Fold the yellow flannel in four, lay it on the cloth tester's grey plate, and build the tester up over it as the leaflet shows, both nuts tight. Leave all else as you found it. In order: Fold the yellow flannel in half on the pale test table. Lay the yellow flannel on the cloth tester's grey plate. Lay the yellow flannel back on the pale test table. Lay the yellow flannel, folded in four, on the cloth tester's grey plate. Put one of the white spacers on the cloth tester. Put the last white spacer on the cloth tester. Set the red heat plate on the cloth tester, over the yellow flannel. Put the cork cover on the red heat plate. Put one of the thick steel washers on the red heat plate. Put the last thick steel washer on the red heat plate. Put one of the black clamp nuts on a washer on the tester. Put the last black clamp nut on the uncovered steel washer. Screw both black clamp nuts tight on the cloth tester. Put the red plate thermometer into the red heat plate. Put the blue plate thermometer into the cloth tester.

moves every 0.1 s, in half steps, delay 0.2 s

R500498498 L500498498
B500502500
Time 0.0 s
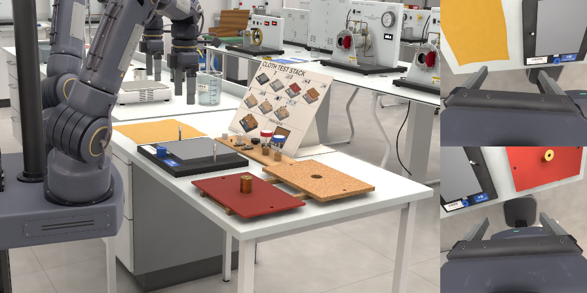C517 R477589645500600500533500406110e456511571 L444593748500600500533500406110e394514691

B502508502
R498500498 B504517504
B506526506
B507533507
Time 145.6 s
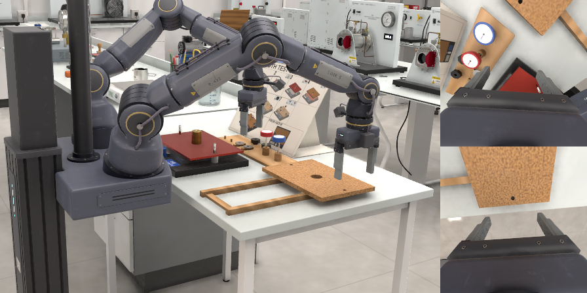C517 R591633620500600500587500549100e523543595 L528624697500600500450499413100e459536727

L556498482500538498500
R496498501 L559498479500540498500
L559506477500538498500
L557516479500536498500
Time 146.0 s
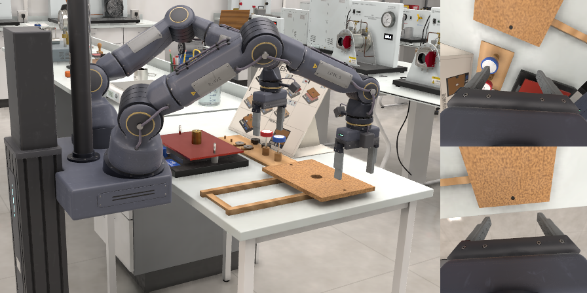C517 R591633620500600500587500549100e523543595 L541624692499600499427499432100e469545721

L542530486502528500500
L519542492502514500500
L504536497500504498500e511528502
L498518502
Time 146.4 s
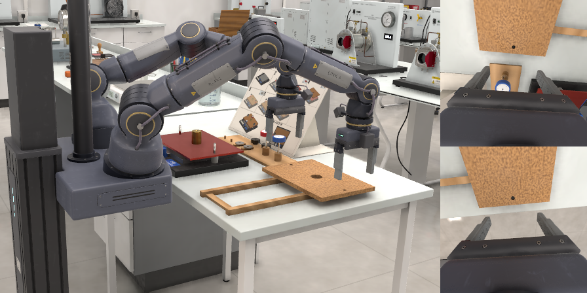C517 R591633620500600500587500549100e522543595 L552629688499600500413499451100e478556713

L496502501
hold
hold
hold
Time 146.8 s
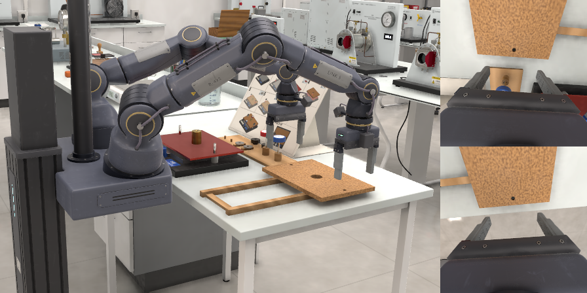C517 R591633620500600500587500549100e522543595 L552633688500600500413500451100e479559713

hold
L496498503
hold
L496498503
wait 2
R500522498 L500522498
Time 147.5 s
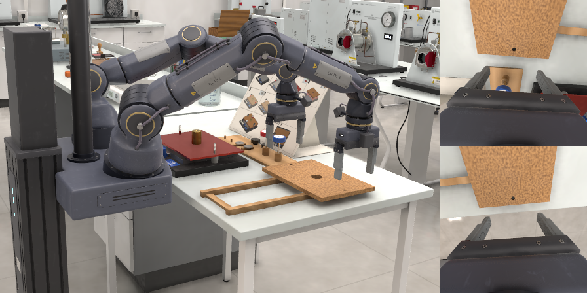C517 R591633620500600500587500549100e522543595 L552633688500600500413500451100e479559714

R502548498 L502550498
R502566498 L502566498502498500500
R500564500 L500564498
R495544505 L499546494
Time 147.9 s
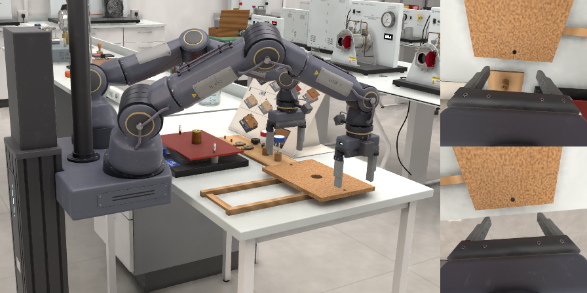C517 R591640620500600500587500549100e524546595 L552640688500600500413500451100e480562713

R492518512 L502520491
R490502514 L504502487
R488494512 L504494487
R492474510 L502476491
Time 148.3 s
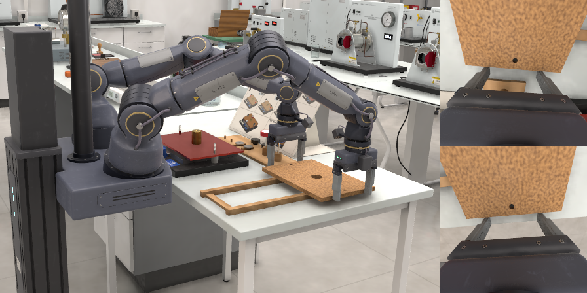C517 R591648621500600500587500549100e527550596 L553648686500600500413500450100e482567712

R492450512 L502452491
R492424512 L501424492
R490408512 L499404492
R483404517 L489402498
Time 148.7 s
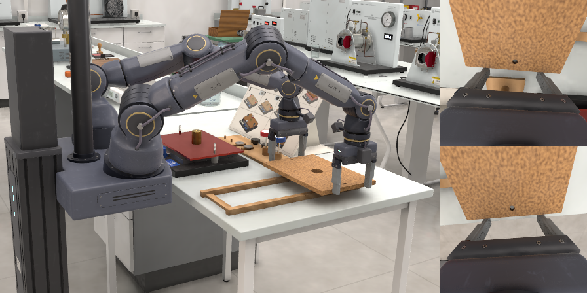C517 R590642621501600499587500549100e525547596 L554642686499600502413500451100e482565710

R471414528 L477412506
R445440545 L453438523e462448550
R423470557 L432468537
R414488565 L422488543
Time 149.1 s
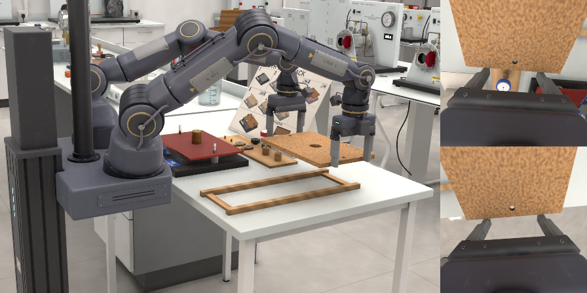C517 R587624623501600499587500549100e519538595 L550624689500600502413501451100e477555712

R410494565 L419494544
R410496563 L418496542
R412498563 L420496541
R410498565 L419496544
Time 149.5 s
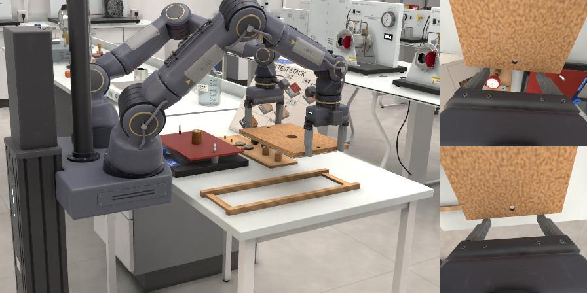C517 R570622635501600499587500549100e511529597 L533622700500600502413501451100e465543727

R408496566 L417496546
R410496565 L419494544
R412496565 L421494543
R412496563 L422496543e429478532
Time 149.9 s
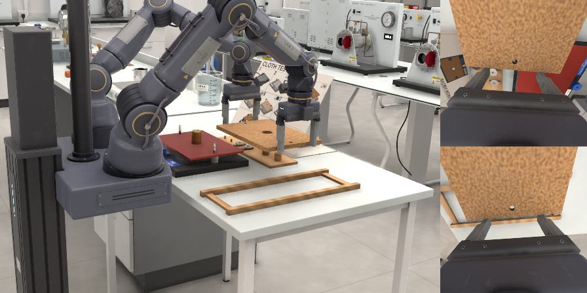C517 R553622646501600499587500549100e505523599 L516622712500600502413501451100e450535737

R410496565 L421498543
R412496565 L421498543
R410496563 L418496542
R412496563 L420496541
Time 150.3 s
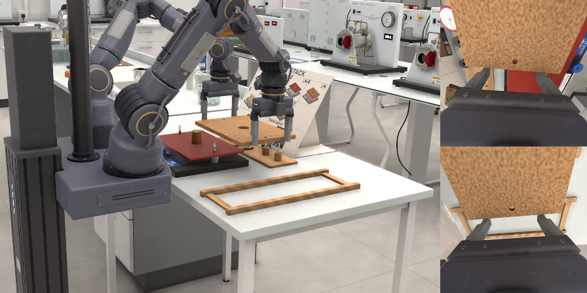C517 R536622658500600498587501549100e501520603 L499622723500600502413501451100e434529743

R412496563 L422496541
R412496565 L422496543
R414496563 L422498541
R414500563 L422502541
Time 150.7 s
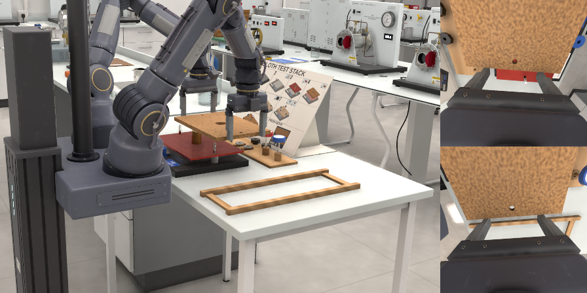C517 R519622670500600498587501549100e498518610 L481622735500600502413501450100e417523744

R421506557 L431506535
R447518542 L455518521
R470528526 L480528504
R486520515 L497522492
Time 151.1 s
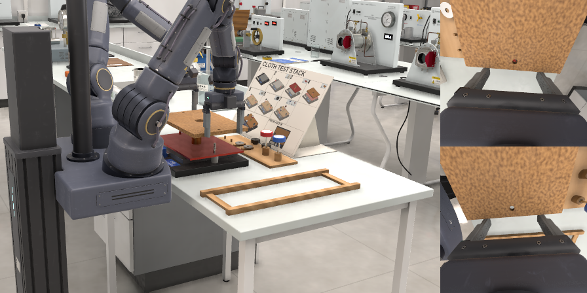C517 R503623680500600498587501550100e495517618 L466623745500600502413501450100e403518740

hold
hold
L504498487
hold
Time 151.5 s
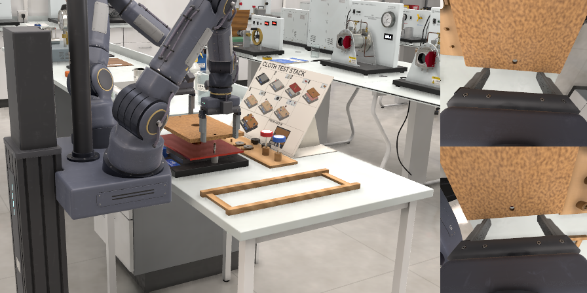C517 R501627681500600498587501550100e496518623 L464627747500600502413501450100e403519741

hold
R496498509 L504500487
L506502487
R496500509 L506506487
R496504509 L506508487
R496506509 L504508487
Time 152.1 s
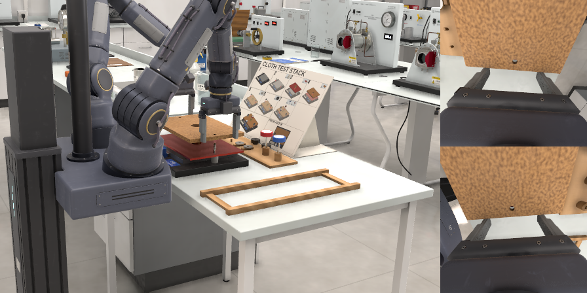C517 R501628681500600498587501550100e496519623 L464627746500600502413501450100e403519741

R494506509 L504506487
R494502509 L504504487
hold
hold
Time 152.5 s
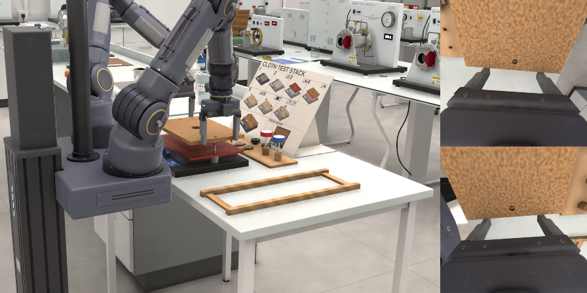C517 R501630681500600498587501550100e497519624 L464629746500600502413501450100e405520742

hold
R494500509 L504502487
R494504509 L504506487
R494508509 L504512487
R496512509 L504514487
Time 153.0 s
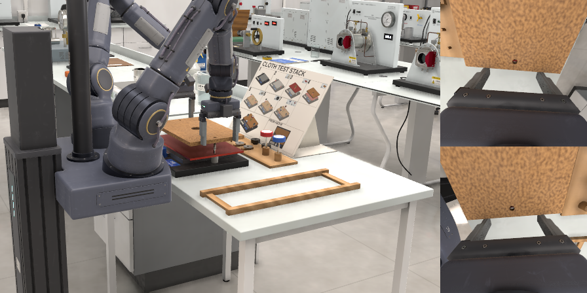C517 R501630681500600498587501550100e497519624 L464630746500600502413501450100e405520743

R496516509 L504516487
R494516509 L504518487
R494516509 L504518489
R496514511 L504516489
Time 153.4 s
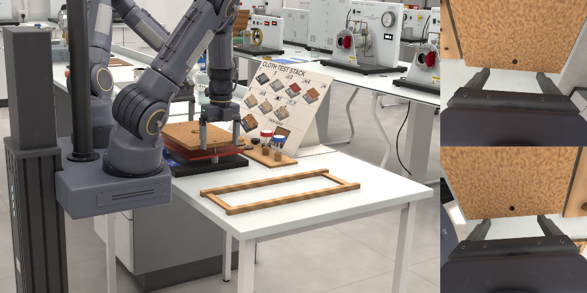C517 R501633681500600498587501550100e498521626 L464633746500600502413501450100e407522744

R496506511 L504508487
L504502487
R494496509
hold
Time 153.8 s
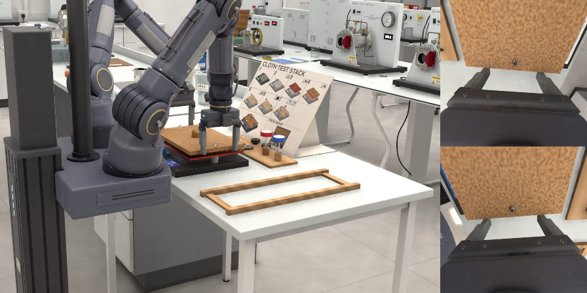C517 R501637681500600498587501550100e499522628 L464637746500600502413501450100e408523746

hold
R496500511 L504502489
R496504511 L504506489e502512512
R496506509 L504508489
R496504509 L504508489
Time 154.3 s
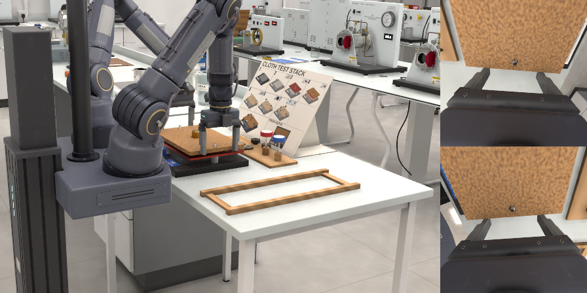C517 R501637681500600498587501550100e499522628 L464637746500600502413501450100e409523746

R497502505 L501504492
R500498500 L498498498
R503496495 L496496503
R504494491 L495492505
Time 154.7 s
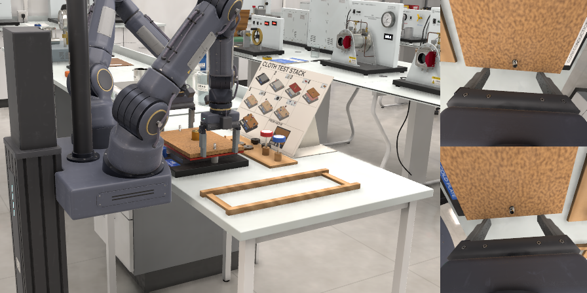C517 R501639681500600498587501550100e499523629 L464639746500600501413501450100e409525748

R504482489 L494474503
R502464491 L500450500500498500460
R502448491 L518432497500490500460
R504438491 L538430495500480500460
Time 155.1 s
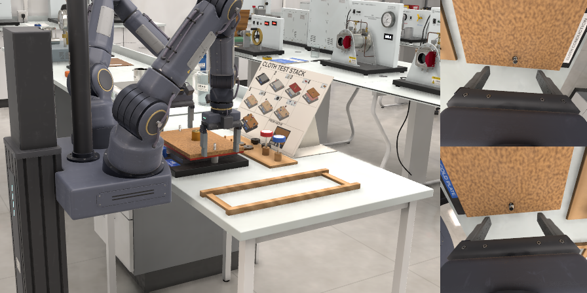C517 R502637680500600500587500549100e499522626 L463637747500600500413500450100e407524747

R502448491 L558456493500470500500
R501464494 L568484494500464500460
R502480498 L572498495500462500471
L570498495500462500500
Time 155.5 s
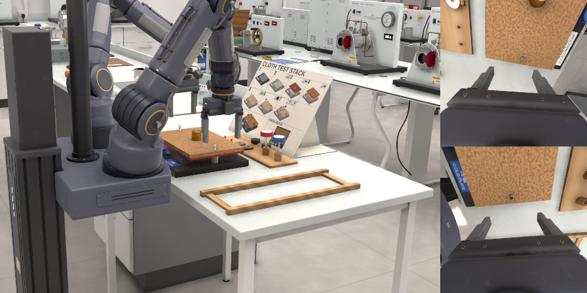C517 R503626679500600500587500549100e496517618 L471624747500600500421500439075e407521743

L570498493500460500500
L570498493500460498500
L568500494500460498500
L568500494500462500500
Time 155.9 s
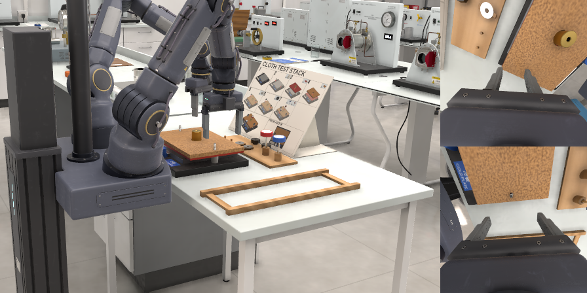C517 R503623679500600500587500549100e495517617 L487624746500600500442500419046e419525746

L570498493500462500500
L570498495502462500500
L570500495502462500500
L568506494500464498500
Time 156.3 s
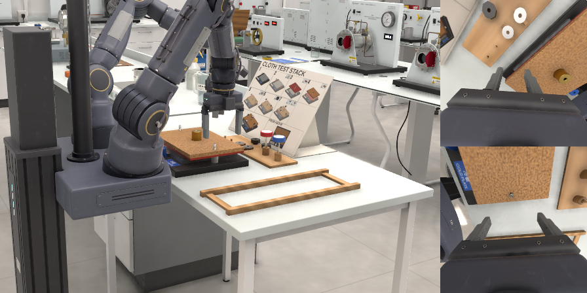C517 R503624678500600500587500549100e495517617 L502624744500600499468499405046e432530746

L556536494500470498500e555540500
L538568497502478500500e552548507
L520570498502490500500
L506554497500496498500
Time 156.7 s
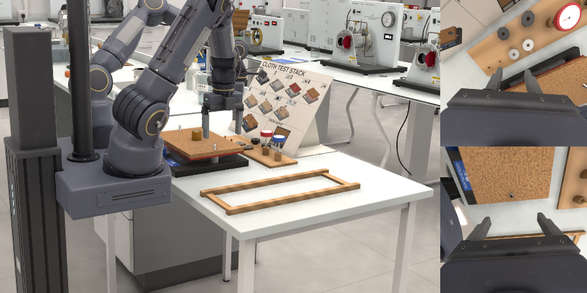C517 R503623678500600500587500549100e495517617 L516627743500600500495500400046e445537744

L498528498
hold
hold
hold
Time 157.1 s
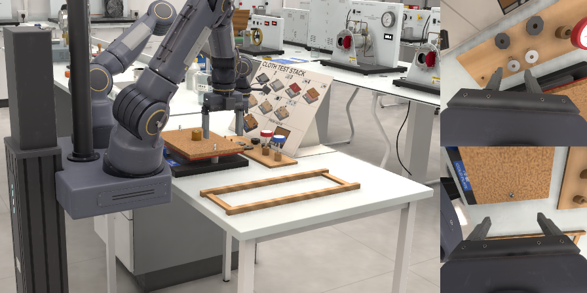C517 R503624678500600500587500549100e495516617 L519639743500600500500500400046e450543745

hold
hold
R499500496 L499498496
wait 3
L500518500
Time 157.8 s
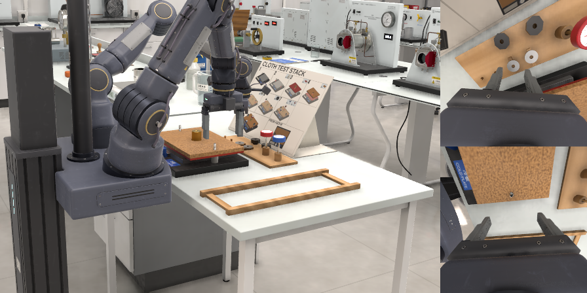C517 R503624678500600500587500549100e495516617 L519639743500600500500500400046e450543745

L500536500
L500540500
L500530500
L498516500502502500500
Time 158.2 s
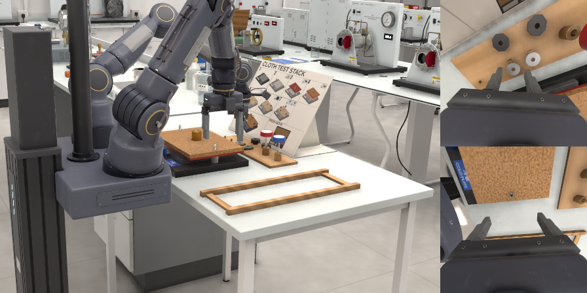C517 R503624678500600500587500549100e495517617 L519645743500600500500500400046e452545746

L498504498
L498498498500500500500
L498498498500500500477
L500498498500500500500
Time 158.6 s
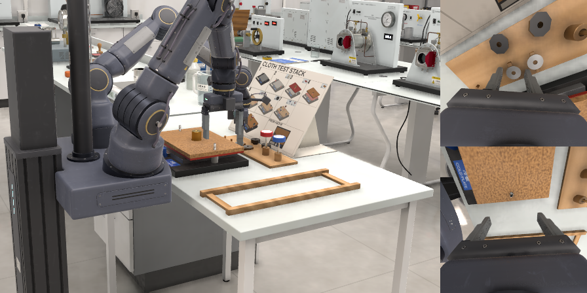C517 R503624678500600500587500549100e495516617 L519648743500600500499500400046e453547746

L500498498
hold
hold
hold
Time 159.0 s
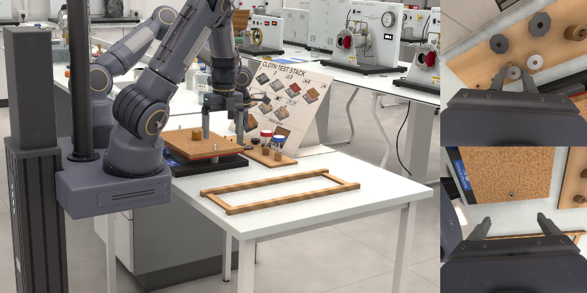C517 R503624678500600500587500549100e495516617 L519648743500600500499500400030e453547746

R500498500500500500460 L498496498
R504494509500508500460 L498478498500500500492
R508488523500518500460 L498454498
R513486536500528500500 L500424498
R517486546500536500460 L494408499500498500500
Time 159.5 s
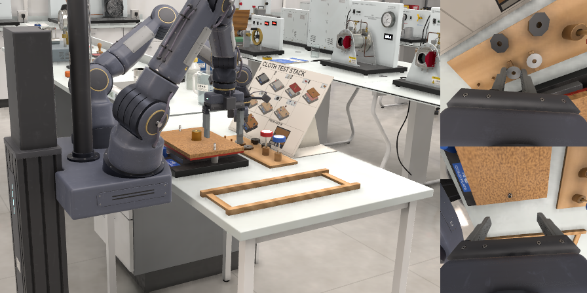C517 R504623680500600500589500546092e495517617 L519645743500600500499500400030e453546746

R519490549500538500466 L471412497500492500500
R520496551502540500500 L444428494500484500500
R520502551502540498500 L417458493500476500500
R517502550500538498500 L401484492500472500500e426454497
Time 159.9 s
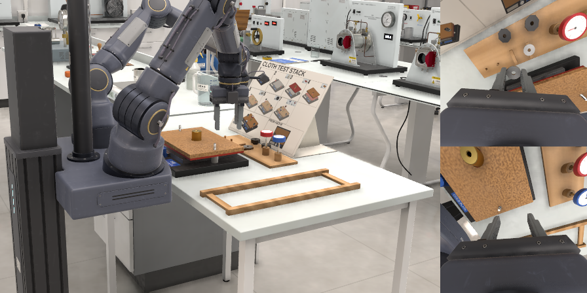C517 R508621690499600500598501521050e495518624 L515627743500600500503500400030e446536743

R519502549500538500500 L395498493498470502500
R519502549502540500500 L395500493498470502500
R521504547502540500500 L397500493500470500500
R519504545500538500500 L397498491500470500500
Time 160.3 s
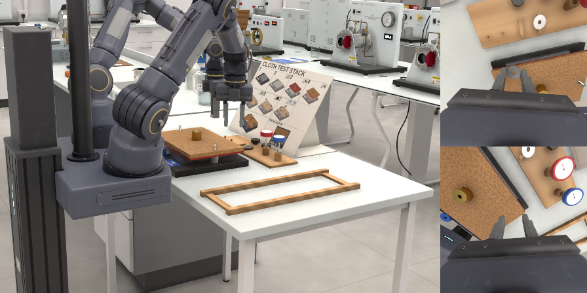C517 R513621701500600500600500491036e496522634 L494624742500600500524500403030e429525742

R519502545500538500500 L401504492500472500500
R519502547502538500500 L411512492500474502500
R519504547502540500500 L442526494500482502500
R521504547500540498500 L475534497
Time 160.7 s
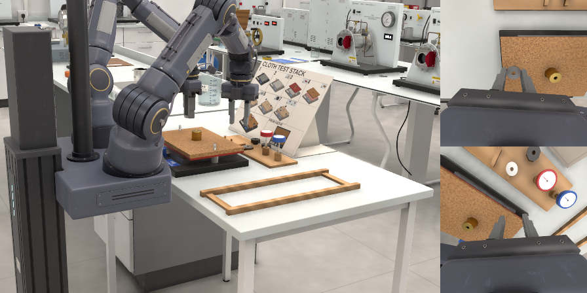C517 R517622711500600500593500463036e496527644 L473625741501600500544500410030e413517737

R521502547500538500500 L495522497
R519502547502538500500 L499506496
R519502547502540500500
R519510549502538500500
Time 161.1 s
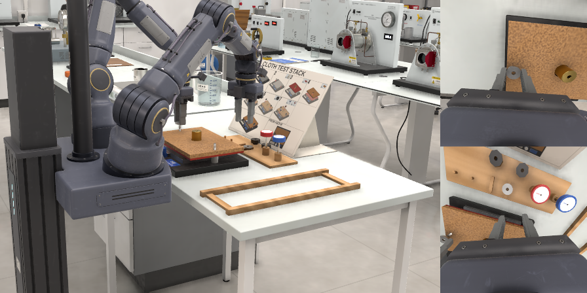C517 R522623722500600500578500437036e495534653 L468630740500600500549500413030e412517736

R516542540500530500500
R511572526500522498500
R506572513
R502552502502504500500
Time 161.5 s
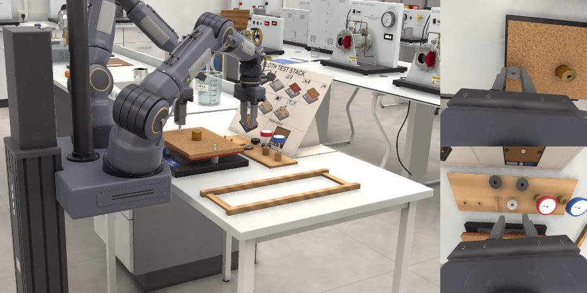C517 R526630732500600499559500420036e495545663 L468630740500600500549500413030e412517736

R500528498
hold
hold
hold
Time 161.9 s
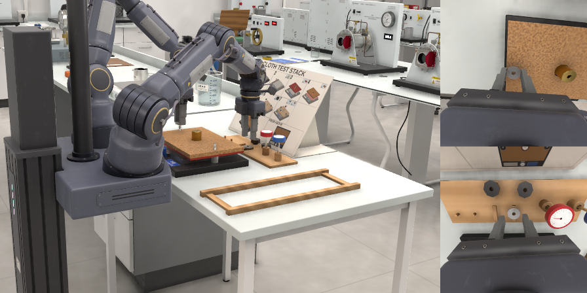C517 R526640733500600500556500417036e496551667 L468630740500600500549500413030e412516736

R499498496 L500498498
hold
L500502498
L500506498
L500508498
L500508498
L499508496
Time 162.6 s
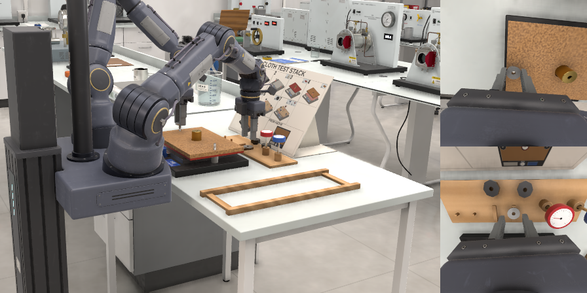C517 R526640733500600500556500417036e496551667 L468631740500600500549500413030e412517737

L499508496
L500508498
L500508498
L500508498
